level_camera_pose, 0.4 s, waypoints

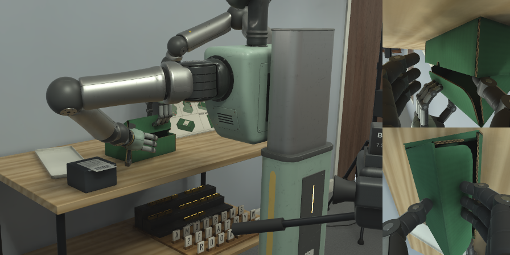R -140 394 1886, -29 91 28, 65 40 -64, 39, tips 0 -29 145, 23 27 147, 0 28 147, -23 28 147. L -179 463 1758, 25 36 90, -96 -4 28, 75, tips 0 48 145, 23 -45 146, 0 -45 146, -23 -45 147. Base. Camera 1302, 0 22 97, 100 -1 0
R465599721471591528565540436039t500500500i500500500m500500500r500500500 L455616689525536590404496528075t500500500i500500500m500500500r500500500 B500500500

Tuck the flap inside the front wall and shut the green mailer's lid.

R465600722473592526566538435035t500504500i500498499m500498499r500499500 L455618689525537589404499528074t500498500
